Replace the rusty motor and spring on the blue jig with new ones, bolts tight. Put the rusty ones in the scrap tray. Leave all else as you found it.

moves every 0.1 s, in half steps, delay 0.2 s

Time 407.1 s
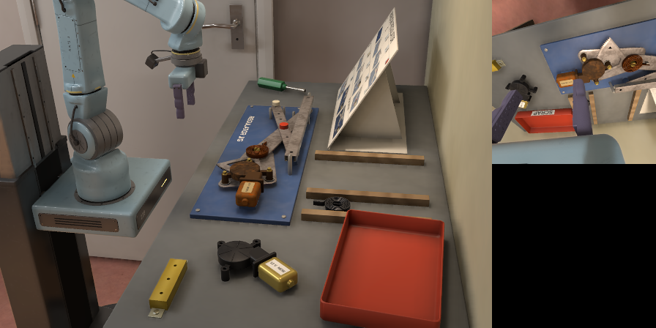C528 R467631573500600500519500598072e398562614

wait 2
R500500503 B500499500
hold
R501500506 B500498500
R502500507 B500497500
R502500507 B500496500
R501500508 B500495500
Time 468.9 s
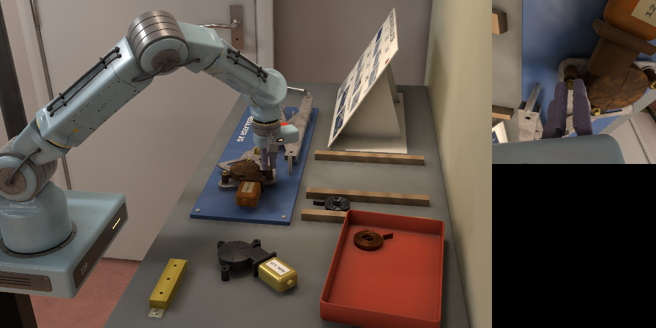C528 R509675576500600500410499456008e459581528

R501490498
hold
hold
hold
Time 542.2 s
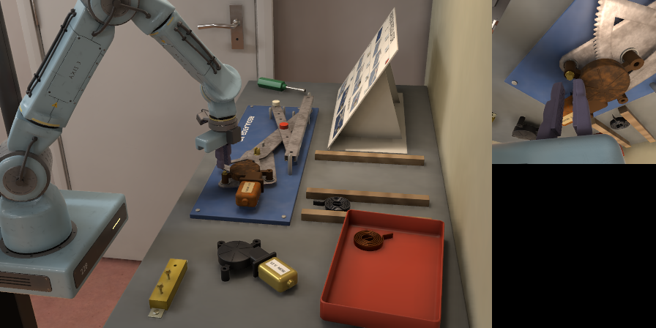C528 R484671575500600500564500577012e435561546

R499510502
R498514503
R495516503
R496516502
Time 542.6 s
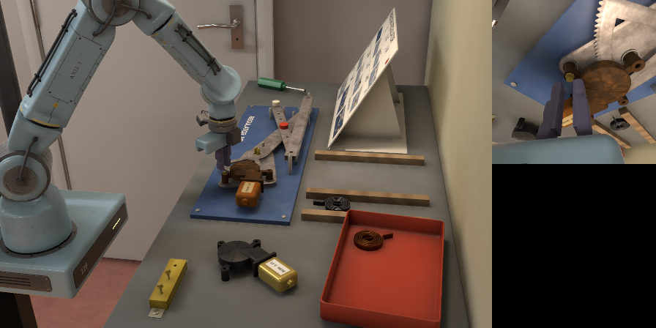C528 R484672575500600500564500577012e436562546

R499514502
R498510499
R498506496
hold
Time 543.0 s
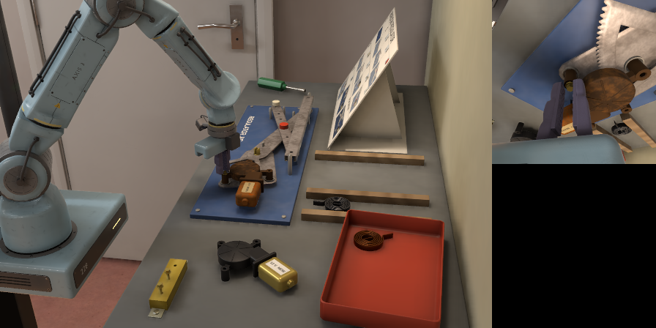C528 R483676576500600500564500577012e437563547

hold
R500500500500500500488
hold
hold
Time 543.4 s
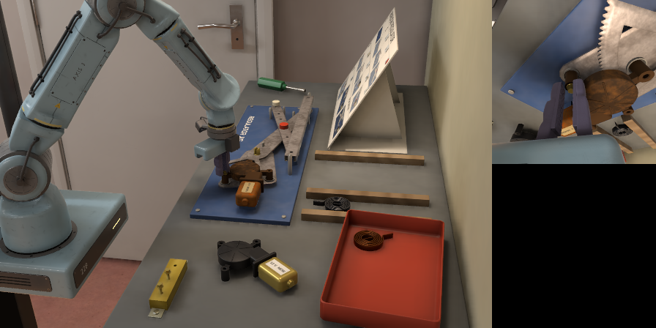C528 R483676575500600500564500577012e437563547

hold
hold
hold
hold
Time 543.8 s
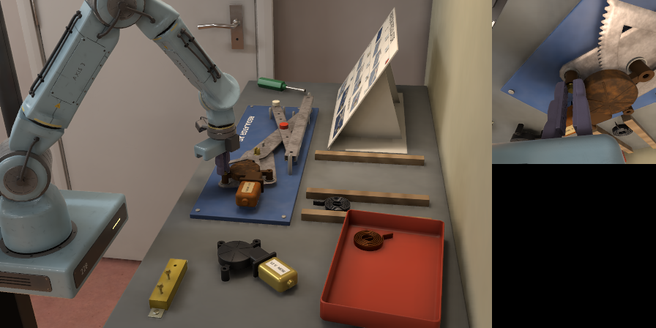C528 R483676575500600500564500576008e437563547

hold
R498502499500482500500
R498502499500460500500
R497502498499426502500
R495502496499396502500
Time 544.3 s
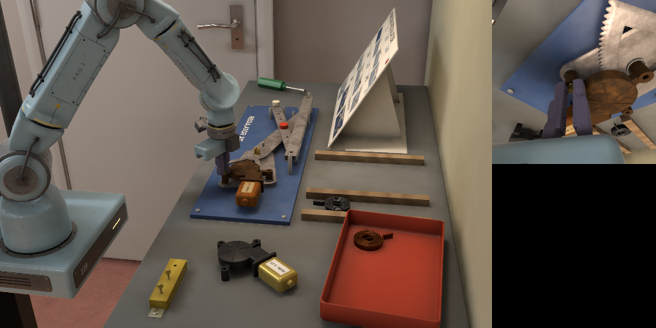C528 R483676575500600500560500580008e438563547

R495502496500384500500
R497500495500382500500
R498500493499382502500
R499500494499382502500
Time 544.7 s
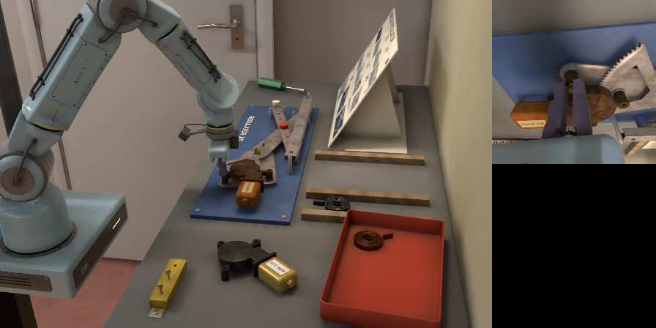C528 R482676575500600500495500600008e440564541

R501500493499384502500
R502500494500392500500
R501500496500434500500e513510474
R501500498500478500510
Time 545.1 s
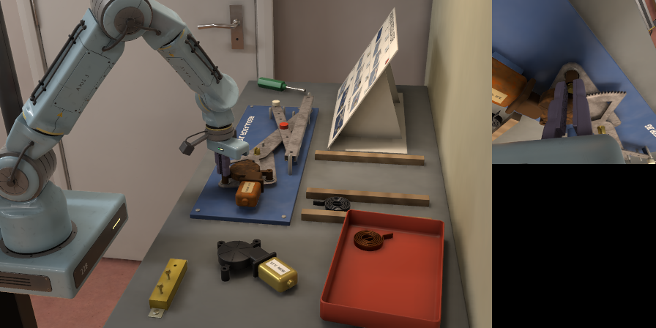C528 R482676573500600500419500559008e443565533

R500500500500498500504
R500500500500508500500
R499500504500544500500
R498500506500584500500
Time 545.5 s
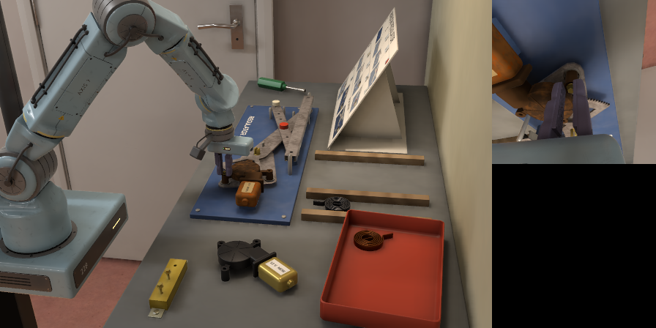C528 R482676573500600500405500533012e444567529

R498500509500604500500
R499500507500606500500
R503500505500604500500
R505500507500606500500
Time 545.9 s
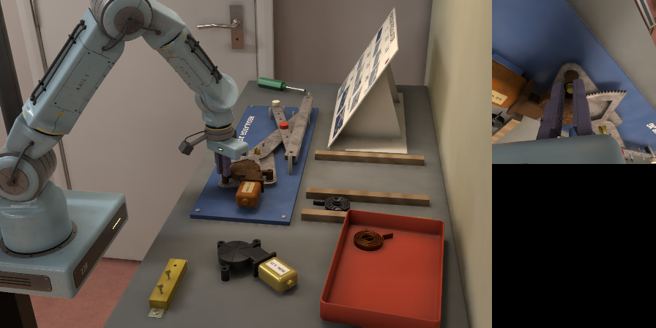C528 R481676574500600500443500582012e441564537

R503500505500606500500
R505500504500604500500
R507500501500604500500e492500524
R506500499500600500500
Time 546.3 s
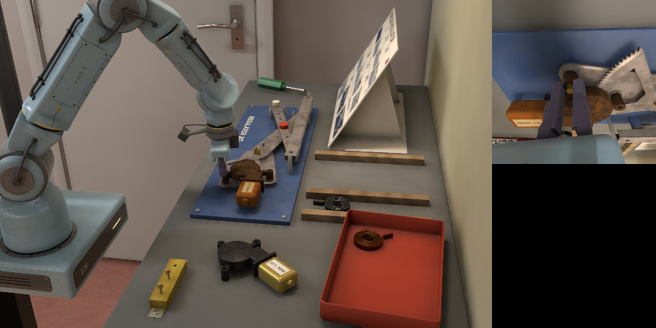C528 R482676575500600500510500599012e439563543

R503500500502570501500
R501500498500538500488
R500502497500516500500
hold
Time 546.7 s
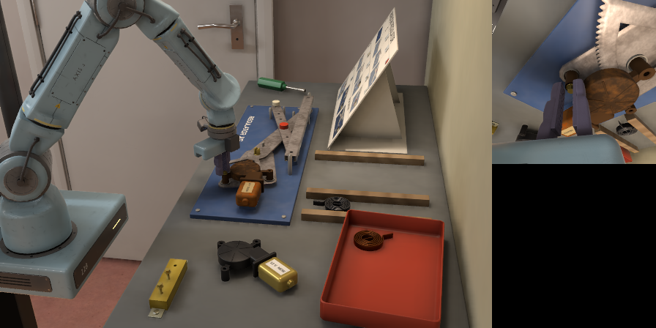C528 R483676576500600500571500571012e437563548

hold
hold
hold
R497500500500490500500
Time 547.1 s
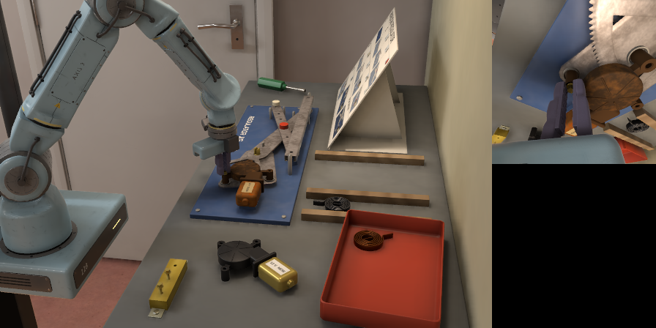C528 R483676575500600500576500565008e437563548

R496500499500450500500
R494500498499406502500
R492500497499384502500
R494500495500380500500
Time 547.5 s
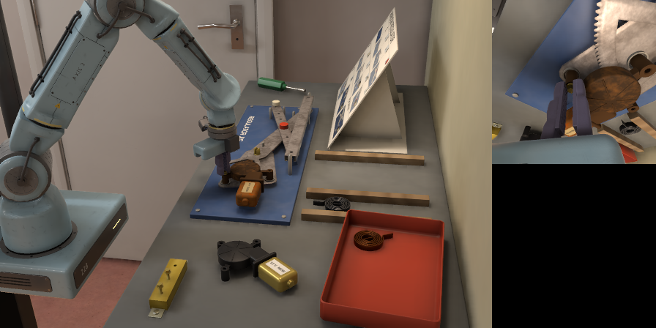C528 R483676575500600500557500582008e438563545

R495500493500382500500
R495500493500380500500
R498500493500384500500
R499500492500388500500
